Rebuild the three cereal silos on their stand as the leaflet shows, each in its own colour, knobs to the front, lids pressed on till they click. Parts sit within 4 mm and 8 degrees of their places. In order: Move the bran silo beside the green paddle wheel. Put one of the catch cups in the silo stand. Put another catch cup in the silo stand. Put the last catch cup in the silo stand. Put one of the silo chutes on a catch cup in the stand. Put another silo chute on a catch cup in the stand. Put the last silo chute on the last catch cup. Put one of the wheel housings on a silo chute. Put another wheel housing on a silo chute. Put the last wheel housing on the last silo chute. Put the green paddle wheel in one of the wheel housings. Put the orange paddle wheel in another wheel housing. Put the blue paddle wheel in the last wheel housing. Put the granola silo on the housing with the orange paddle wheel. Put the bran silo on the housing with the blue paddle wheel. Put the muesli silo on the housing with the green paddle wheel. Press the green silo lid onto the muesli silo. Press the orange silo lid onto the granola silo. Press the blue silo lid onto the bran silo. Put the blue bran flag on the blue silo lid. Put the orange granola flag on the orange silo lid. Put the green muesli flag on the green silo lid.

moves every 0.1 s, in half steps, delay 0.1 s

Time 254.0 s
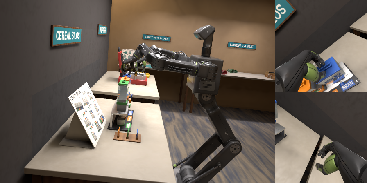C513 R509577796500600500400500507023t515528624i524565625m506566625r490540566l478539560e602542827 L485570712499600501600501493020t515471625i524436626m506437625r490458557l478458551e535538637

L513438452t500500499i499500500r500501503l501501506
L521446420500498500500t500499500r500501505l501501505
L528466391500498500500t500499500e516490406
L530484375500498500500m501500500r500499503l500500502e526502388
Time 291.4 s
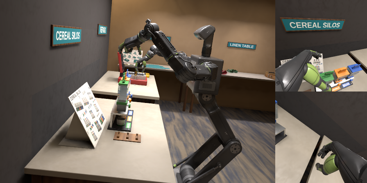C513 R510577796500600500400500508023t515528624i524565625m506566625r490540566l478539560e602542827 L490524631501577563600500499096t515512623i523394624m506394625r490460565l478461559e565542577

L506476488
hold
hold
hold
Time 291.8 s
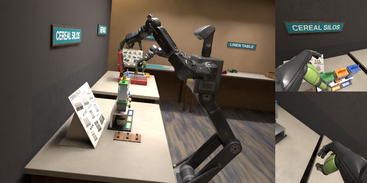C513 R509577796500600500400500507023t515528624i524565625m506566625r490540566l478539560e602542827 L491519629501577563600500499096t515512623i523394624m506394625r490460566l478461559e564539577

hold
hold
hold
hold
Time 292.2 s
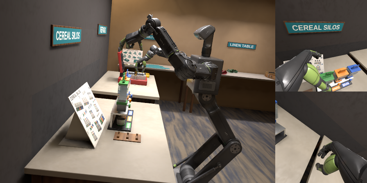C513 R510577796500600500400500507023t515528624i524565625m506566625r490540566l478539560e602542827 L491519629501577563600500499096t515512623i523394624m506394625r490460566l478461559e564539577

hold
hold
hold
hold
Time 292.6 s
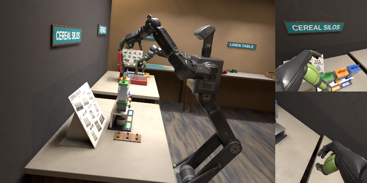C513 R509577796500600500400500507023t515528624i524565625m506566625r490540566l478539560e602542827 L491519629501577563600500499096t515512623i523394624m506394625r490460566l478461559e564539577

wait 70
L498514512490502500500t500484501i500514501m500511500
L492534528478504500500t500483501i500515501m500512500
L485562552458508501500t500486501i500513500m500512500
L477586572442510503500t500487500i500511500m500512500
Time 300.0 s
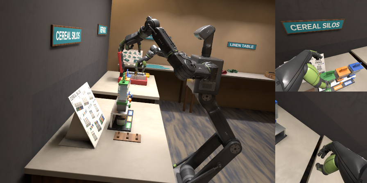C513 R510577795500600500400500507023t515528624i524565625m506566625r490540566l478539560e602542827 L490523632502582557600500497080t515500624i523407626m506403625r490460566l478461559e563539579

L475596582436512505500t500485500i500512500m500512500
L477594578438512505500t500487500i500512500m500512500e453496553
L483574558452508505500t500489500i500512500m500512500e463492547
L491546536470506505500t500491500i500512500m500512500
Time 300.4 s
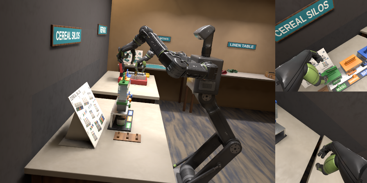C513 R509577796500600500400500507023t515528624i524565625m506566625r490540566l478539560e602542827 L484544646502599515599500489049t515483624i523421625m506418625r490460566l478461559e553538589

L498520514486504502500t500491500i500512500m500512500
L502504502t500491500i500505500m500512500
Lt500497500i500505500m500505500
Lt500497500m500504500
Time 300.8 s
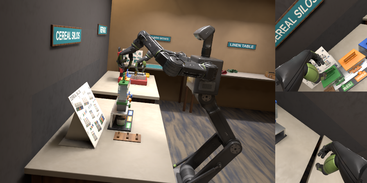C513 R510577796500600500400500508023t515528624i524565625m506566625r490540566l478539560e602543827 L483551651500600500599500486023t515472625i523435626m506433625r490460566l478461559e550538593

L502500498t500497499i500504499m500502499
L502514498500500500500t500499500i500502500m500501500
L502530496t501494498i500504499m500503499r500499499l501500499
L502544494498500500500t500499500i500501500m500501500r500499500l501500500
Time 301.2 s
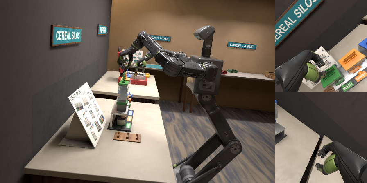C513 R509577796500600500400500507023t515528624i524565625m506566625r490540566l478539560e602543827 L483552651501600500599499486016t515469624i523439625m506437625r490460566l478461559e550538593

L504548494t500494498i500502499m500503499r500500499l500500499
L504538496t500501500i500499500m500500501r500500501l500500501
L502524498t500496499i500502499m500502499r500500499l500500499
L502510500t501492498i499505499m500504498r500500497l500500497
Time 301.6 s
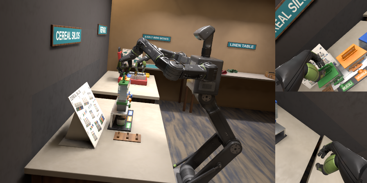C513 R509577796500600500400500507023t515528624i524565625m506566625r490540566l478539560e602543827 L483562650501600499599499486010t515465623i523441624m506439625r490460565l479461559e551543591

Lt501490497m500505498l501500497
L502498498t499506502i500496501m500497501r500500502l500501502
Lt499504502i500497501m500498502r500500502l500500503
Lt500498500i500501500m500501500r499499499l500499500
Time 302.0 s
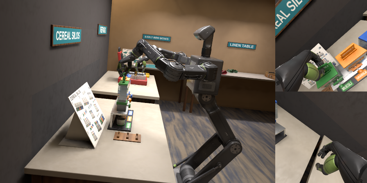C513 R510577796500600500400500507023t515528624i524565625m506566625r490540566l478539560e602543827 L483563650501600499599499486003t516461622i523443624m506442624r491460563l479461557e551544591

Lt501489497i500505499m500506498r500500497l501500497
Lt500499501i501502501m500503501r500500502l500500501
Lt499506502i501497501m500497501
Lt500501500i500500499m500499500r500500502l500500502
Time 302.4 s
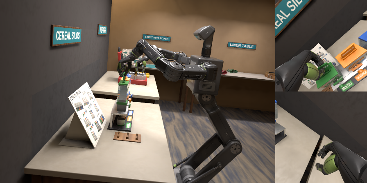C513 R510577796500600500400500507023t515528624i524565625m506566625r490540566l478539560e602543827 L483563650501600499599499486001t516459622i523443625m506443624r490460563l479461557e551544591

Lt501490497i499505498m500505498r500500497l500500498
Lt502486495i499508498m500508497l501500497
Lr500500497
Lr500500497l501499498
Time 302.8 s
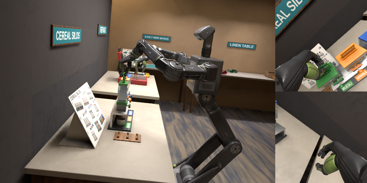C513 R510577796500600500400500507023t515528624i524565625m506566625r490540566l478539560e602543827 L483563650501600499599499486000t516459623i524444625m506444624r490460563l479461557e551544591

Lt501490497l500500498
L502494498r500500497l500500498
L502484498r500500497l500500498
L504476492500498500500
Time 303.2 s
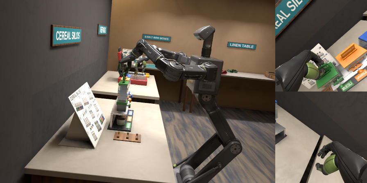C513 R510577796500600500400500507023t515528624i524565625m506566625r490540566l478539560e602543827 L483563650501600499599499486000t516459623i524445625m507444624r490460560l479460554e551544591

L506474482500492500500t501489496i498506498m499505498r500499498l500499498
L506482476500486500500
L506498474500486500500
L506508478500490498500r499499499l500499499
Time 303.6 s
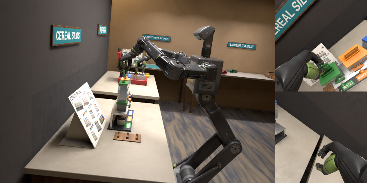C513 R510577796500600500400500507023t515528624i524565625m506566625r490540566l478539560e602543827 L483559647501600499600499492000t515459623i523445625m506444624r491459557l479459552e551542590

hold
hold
Lr500498499
hold
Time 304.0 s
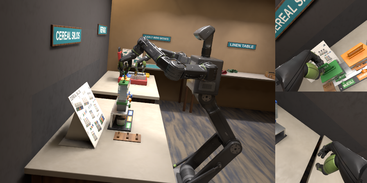C513 R509577796500600500400500507023t515528624i524565625m506566625r490540566l478539560e602543827 L483560645502600499600498497000t515459623i523444625m506444624r490458556l478458551e552542589

L504500498500500504500
L504504498502500510500
L506506498504500516500
L506506498506502516500
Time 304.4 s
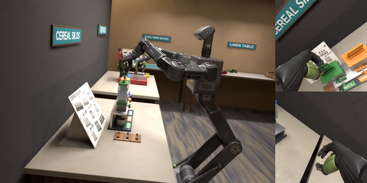C513 R509577796500600500400500507023t515528624i524565625m506566625r490540566l478539560e602543827 L483561645497600500600503497000t515459623i523444625m506444624r490457556l478458551e553543588

L506508500506502512500
L504508500
L504510500500500502500
L502512498
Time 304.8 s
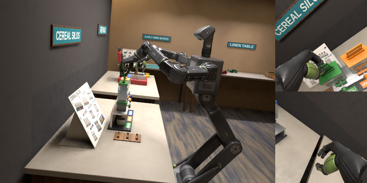C513 R510577796500600500400500507023t515528624i524565625m506566625r490540566l478539560e602543827 L484563645490599504599511496000t515459623i523444625m506444624r490457556l478458551e556546585

L502514498
L502512498
L504506498
hold
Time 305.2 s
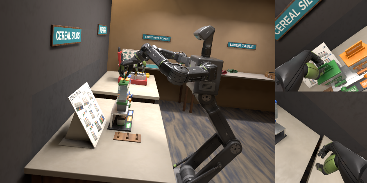C513 R509577796500600500400500507023t515528624i524565625m506566625r490540566l478539560e602543827 L484566645489599503599511496000t515459623i523444625m506444624r490457556l478458551e557548584

L502498498
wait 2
Lt500494498i500504499m500502499
Lt500499500i500501500m500501500
L502498498t500502500i500498500m500498500
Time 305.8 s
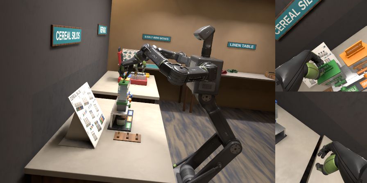C513 R509577796500600500400500507023t515528624i524565625m506566625r490540566l478539560e602543827 L484566645489599503599511496000t515459623i523444625m506444624r490457556l478458551e557548584

Lt500504500i500496500m500496500
Lt500510500i500490500m500490500r500501502l500501501
Lt500523500i500480500m500479500r500503503l501502503
Lt500532500i500472500m500475501r500503504l501502506
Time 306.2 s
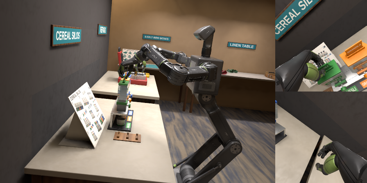C513 R510577796500600500400500507023t515528624i524565625m506566625r490540566l478539560e602543827 L484566645489599503599511496016t515467624i523437625m506436625r490458557l478459552e557548584

Lt500537500i500465500m500469502r500501506l500500504
Lt500528499i500471498m500471500l500500502
Lt500517498i500484498m500481499r500501503l500500502
Lr500500502
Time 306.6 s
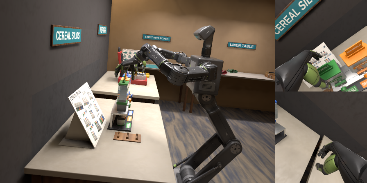C513 R510577796500600500400500507023t515528624i524565625m506566625r490540566l478539560e602543827 L484566645489599503599511496095t515507624i524397625m506398626r490460563l478460557e557548584

Lr500500502l500500502
hold
Lt500501500r500500501
Lr500500501
Ll501501501
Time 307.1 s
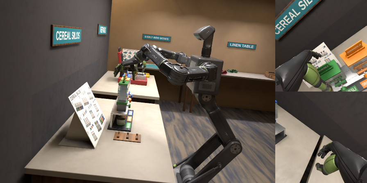C513 R510577796500600500400500507023t515528624i524565625m506566625r490540566l478539560e602543827 L484566645489599503599511496096t515512623i524394624m506394625r490460565l478460559e557548584

hold
hold
hold
hold
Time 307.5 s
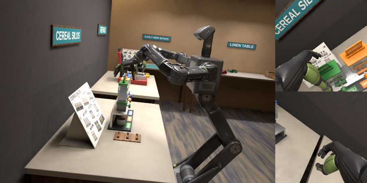C513 R510577796500600500400500507023t515528624i524565625m506566625r490540566l478539560e602543827 L484566645489599503599511496096t515512623i524394624m506394625r490460566l479461560e557548584

L504498498
L504496498
L502492498
L502484498
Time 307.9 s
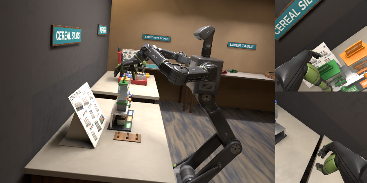C513 R509577796500600500400500507023t515528624i524565625m506566625r490540566l478539560e602543827 L484566645489599503599511496096t515512623i524394624m506394625r490460566l479461560e557548584

L502468496
L506442492
L512420480e502458500
L517400464
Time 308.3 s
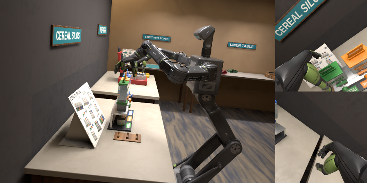C513 R509577796500600500400500507023t515528624i524565625m506566625r490540566l478539560e602543827 L484559644489599503599511496096t515512623i524394624m506394625r490460566l479461560e556545585

L523390450
L529386443
L529392441
L527404444
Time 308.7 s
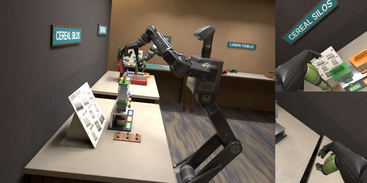C513 R510577796500600500400500507023t515528624i524565625m506566625r490540566l478539560e602543827 L489536635489599503599511496096t515512623i524394624m506394625r490460566l479461560e559535583

L521424456
L515452470
L510478484
L504492492
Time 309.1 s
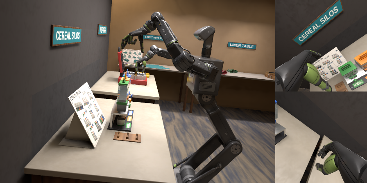C513 R510577796500600500400500507023t515528624i524565625m506566625r490540566l478539560e602543827 L493520626489599503599511495096t515512623i524394624m506394625r490460566l479461560e561528583

hold
hold
L504498500
hold
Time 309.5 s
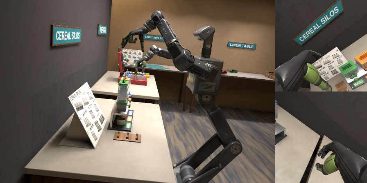C513 R509577796500600500400500507023t515528624i524565625m506566625r490540566l478539560e602543827 L494519625489599503599511496096t515512623i524394624m506394625r490460566l479461560e561528583

hold
hold
hold
hold
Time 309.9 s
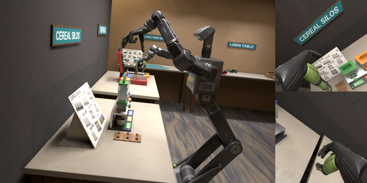C513 R510577796500600500400500507023t515528624i524565625m506566625r490540566l478539560e602543827 L494519625489599503599511496096t515512623i524394624m506394625r490460566l479461560e561527583

hold
hold
hold
hold
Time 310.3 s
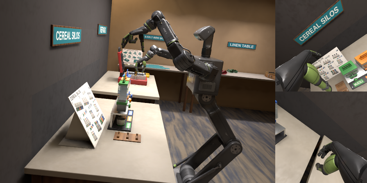C513 R510577796500600500400500507023t515528624i524565625m506566625r490540566l478539560e602543827 L494519625489599503599511496096t515512623i524394624m506394625r490460566l479461560e561528583

done
